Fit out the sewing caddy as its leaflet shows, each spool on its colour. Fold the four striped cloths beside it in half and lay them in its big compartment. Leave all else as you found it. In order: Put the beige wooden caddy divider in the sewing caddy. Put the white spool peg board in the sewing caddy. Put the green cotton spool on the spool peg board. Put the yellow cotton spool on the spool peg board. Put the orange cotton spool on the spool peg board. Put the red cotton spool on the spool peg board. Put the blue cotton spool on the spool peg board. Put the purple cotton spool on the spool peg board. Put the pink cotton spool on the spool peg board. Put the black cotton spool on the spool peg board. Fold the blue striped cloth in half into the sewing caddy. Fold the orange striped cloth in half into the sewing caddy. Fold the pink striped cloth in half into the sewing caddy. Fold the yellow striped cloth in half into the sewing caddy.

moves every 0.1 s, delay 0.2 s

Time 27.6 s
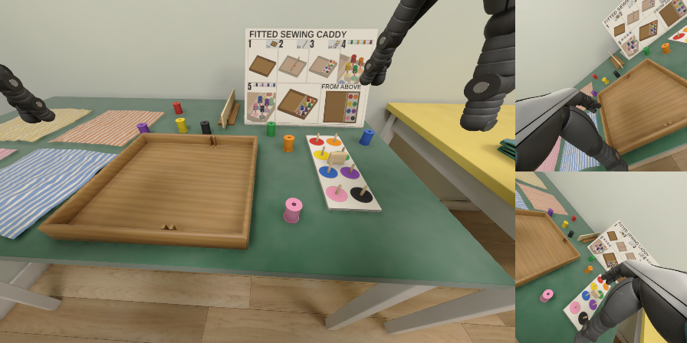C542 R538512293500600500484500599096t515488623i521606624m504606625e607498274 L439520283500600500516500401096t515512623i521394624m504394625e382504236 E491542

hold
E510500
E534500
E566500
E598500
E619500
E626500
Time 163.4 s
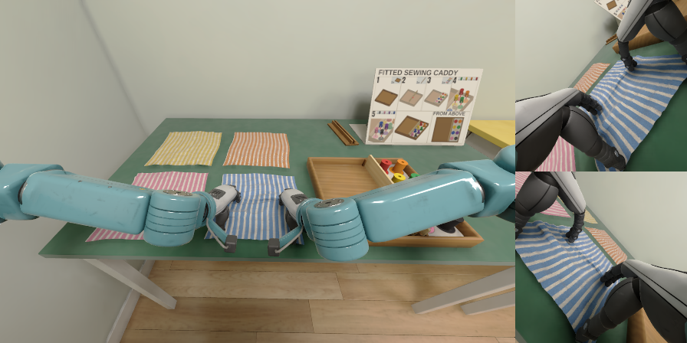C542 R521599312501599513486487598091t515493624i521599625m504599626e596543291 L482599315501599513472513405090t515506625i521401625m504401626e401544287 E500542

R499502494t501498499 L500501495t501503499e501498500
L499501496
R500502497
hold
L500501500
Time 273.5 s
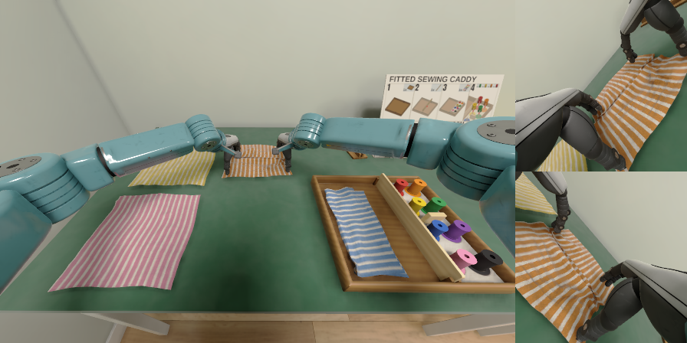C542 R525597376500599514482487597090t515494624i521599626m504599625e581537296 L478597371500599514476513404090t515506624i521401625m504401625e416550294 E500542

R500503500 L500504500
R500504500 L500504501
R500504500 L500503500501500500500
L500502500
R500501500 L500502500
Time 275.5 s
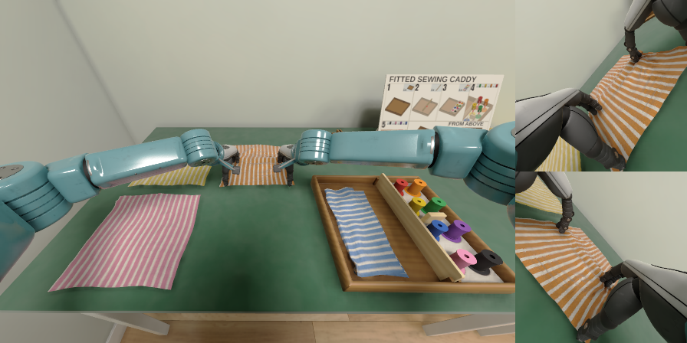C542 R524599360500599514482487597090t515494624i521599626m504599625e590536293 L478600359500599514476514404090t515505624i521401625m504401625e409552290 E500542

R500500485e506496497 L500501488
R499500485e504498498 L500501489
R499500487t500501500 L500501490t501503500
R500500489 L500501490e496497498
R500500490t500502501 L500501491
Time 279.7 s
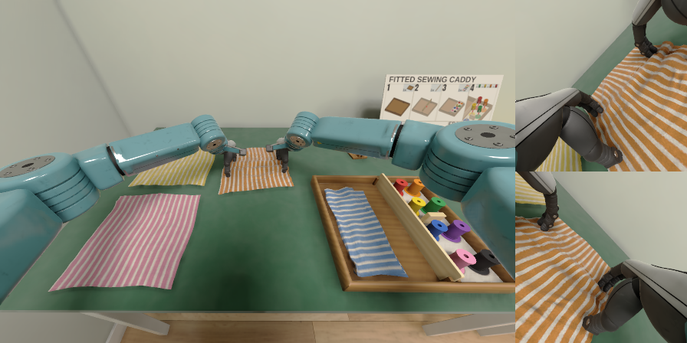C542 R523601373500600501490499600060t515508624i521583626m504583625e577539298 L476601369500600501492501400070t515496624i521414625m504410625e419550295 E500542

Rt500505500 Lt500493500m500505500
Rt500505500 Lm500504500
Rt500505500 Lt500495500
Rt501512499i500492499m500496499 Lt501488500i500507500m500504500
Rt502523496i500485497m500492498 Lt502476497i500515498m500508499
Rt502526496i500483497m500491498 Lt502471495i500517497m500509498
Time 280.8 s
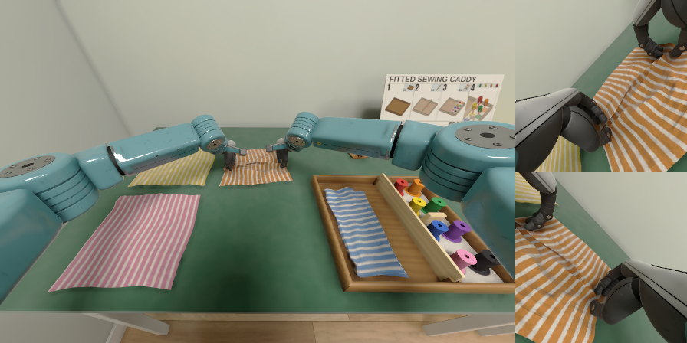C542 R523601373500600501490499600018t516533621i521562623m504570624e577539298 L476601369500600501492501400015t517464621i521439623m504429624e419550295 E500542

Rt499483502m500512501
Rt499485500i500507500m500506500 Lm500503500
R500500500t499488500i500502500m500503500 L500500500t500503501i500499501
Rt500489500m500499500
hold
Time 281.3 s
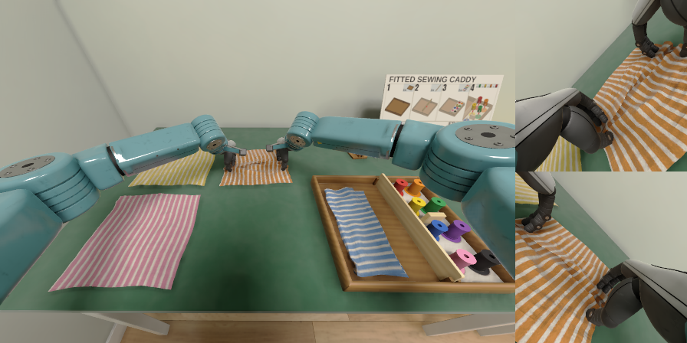C542 R523601373500600501490499600047t515517624i521579625m504580625e577538298 L476601369500600501492501400020t516470623i521437624m504433625e419550295 E500542

Rt500502500
Rt500506500m500499500 Li500501500
Li501500500
R500498500 L500501502
R500495501 L500501504i500499500
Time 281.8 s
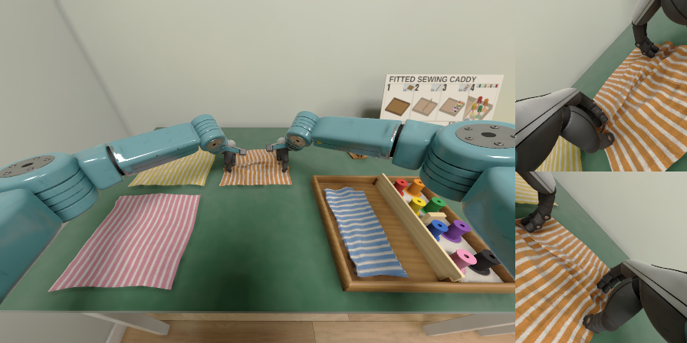C542 R523601373500600501490499600051t515512624i521579625m504579625e577538298 L476601369500600501492501400021t515472624i521437625m504434625e419550295 E500542

R500494505 L501501505t500501500
R499496510 L500501506
R498498513 L500501505
R498500513
R499500510 Lt500498500
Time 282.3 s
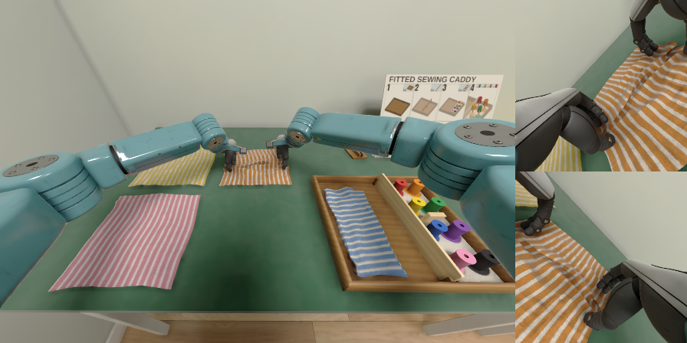C542 R523599376500600501490499600049t515515624i521579625m504579625e574538298 L476601371500600501492501400025t515475624i521437625m504434625e421550295 E500542

hold
hold
Lm500500501
hold
Li500505500m500505501
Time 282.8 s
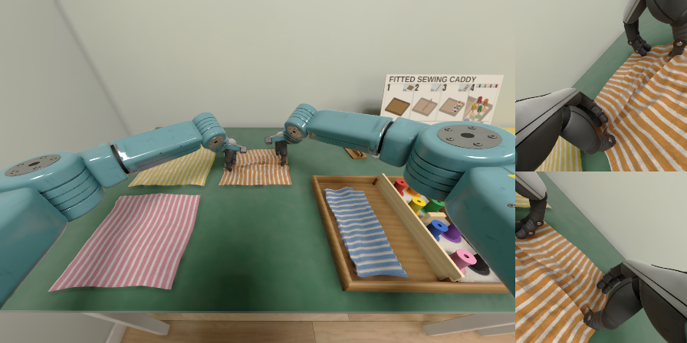C542 R522598379500600501490499600049t515515624i521579625m504579625e571539299 L476601371500600501492501400025t515475624i521437625m504434625e421550295 E500542

hold
Li500505500m500506500
Lm500506499
hold
hold
hold
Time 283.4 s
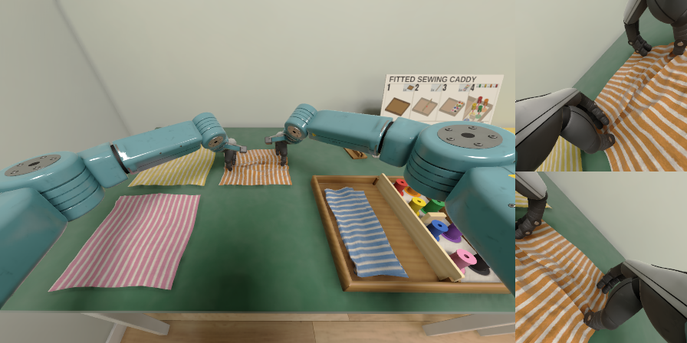C542 R522598379500600501490499600049t515515624i521579625m504579625e571539299 L476601372500600501492501400017t515474624i521442625m504441625e421550295 E500542

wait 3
Rt500488500i500493500m500493500
Rt502492502i501495501m499495502
Rt502493502i501495501m499495502
Rt502494501i501495501m500495501
Rt500491500m500493500
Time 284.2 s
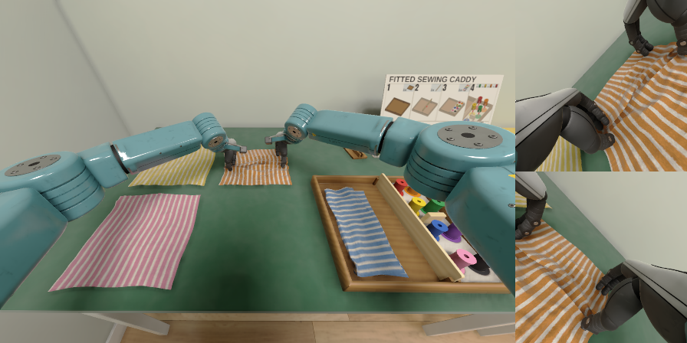C542 R522598379500600501490499600053t516506626i522574626m504574627e571539299 L476601371500600501492501400016t515473624i521442625m504442625e421550295 E500542

Rt499489499i500495501m500493500
Rt499488498i499494500m500493499
Rt499491498i499493500m500492499
Ri499491498m501492498
Ri500493499
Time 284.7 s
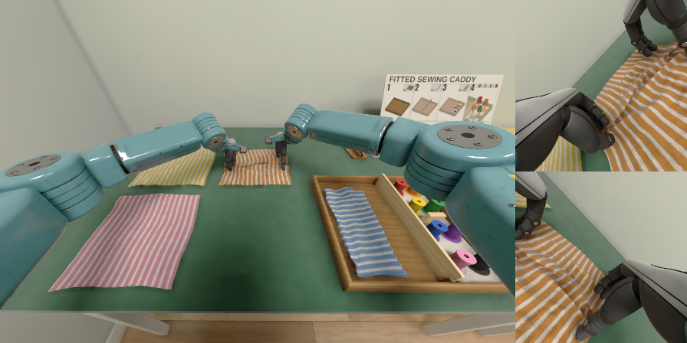C542 R522598379500600501490499600058t516492624i521566627m504564626e571539299 L476601371500600501492501400016t515473624i521442625m504442625e421550295 E500542

Ri500495499
Rm500499500
hold
R500502500501500500500
R500505501503500500500
R500506501
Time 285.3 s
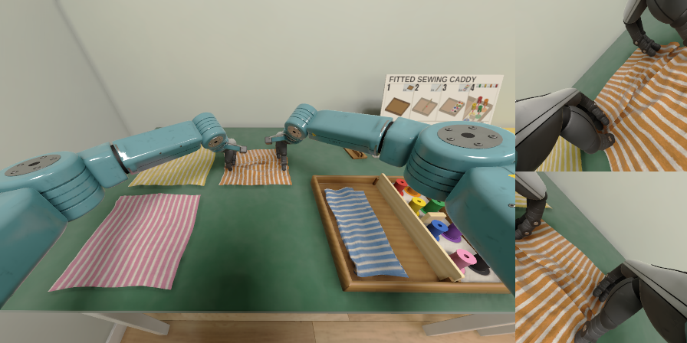C542 R522598379500600501490499600054t515489623i521558626m504558625e571539299 L476601371500600501492501400016t515473624i521442625m504442625e421550295 E500542

R500505501501501500500
R500504500
R500503500
R501502500
hold
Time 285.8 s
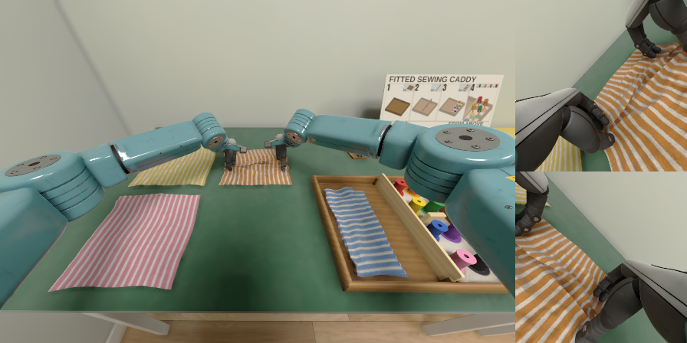C542 R522601380500600504491496600054t515489623i521558626m504558625e572540299 L476601371500600501492501400016t515473624i521442625m504442625e421550295 E500542

hold
Lt500493501
Lt501490499
Lt501489499
Lt502486497
Lt502487497
Lt502488497
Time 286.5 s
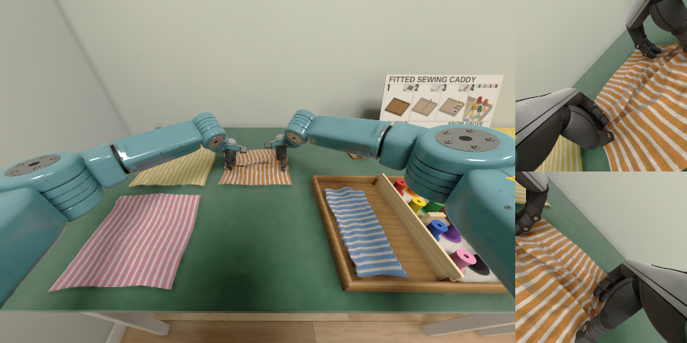C542 R523601380500600504491496600054t515489623i521558626m504558625e572540299 L476601371500600501492501400011t516467624i521442625m504442625e421550296 E500542

Lt501491498
hold
hold
hold
hold
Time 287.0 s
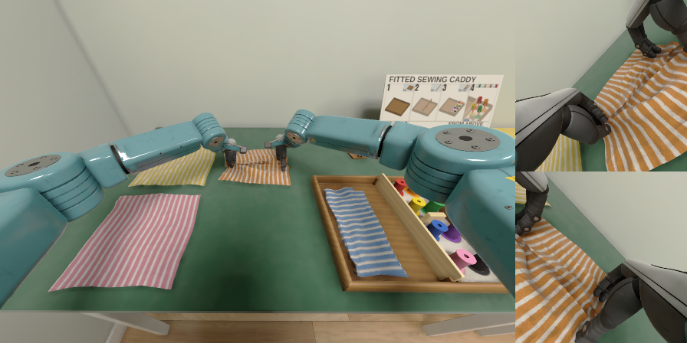C542 R523601380500600504491496600054t515489623i521558626m504558625e572540299 L476601371500600501492501400000t517456623i521441625m504442625e421550296 E500542

Rt499506501
Rt498512502
Rt498513502
Rt499513502
R500502501t500513501
Rt500513501
Rt500513500
Rt501514500
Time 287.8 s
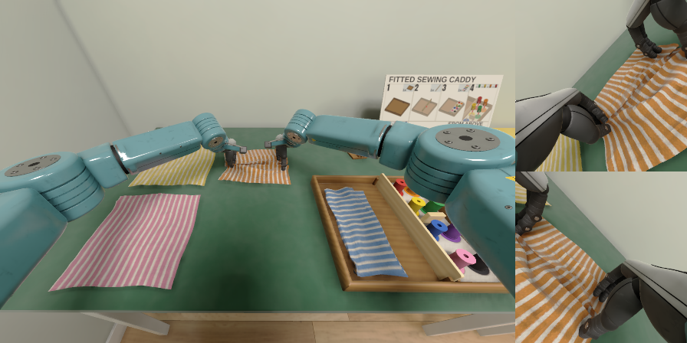C542 R523601379500600503491497600044t514499625i521558626m504558625e572540299 L476601372500600501492501400000t517456622i521441625m504442625e421550296 E500542

Rt501514500
Rt501513500
hold
hold
hold
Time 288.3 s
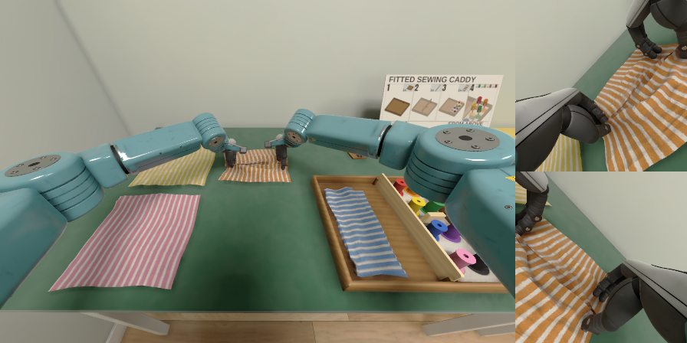C542 R523601379500600503491497600035t514508625i521558626m504558625e572540299 L476601372500600501492501400000t517455622i521441625m504442625e421550296 E500542

hold
Rt501516500
Rt498514501
Rt499516500
Rt499518499
Rt498519498
Rt497519498
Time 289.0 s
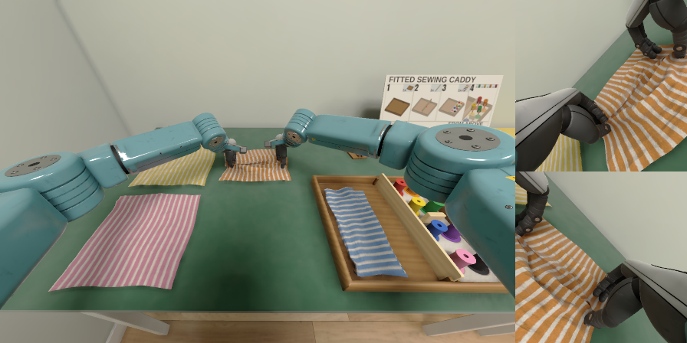C542 R522600379500600503491497600028t513515626i521558626m504558625e572540299 L476601372500600501492501400000t517455622i521441625m504442625e421550296 E500542

Rt498518497
Rt500517497
Rt504516497
Rt508515496
Rt508514496
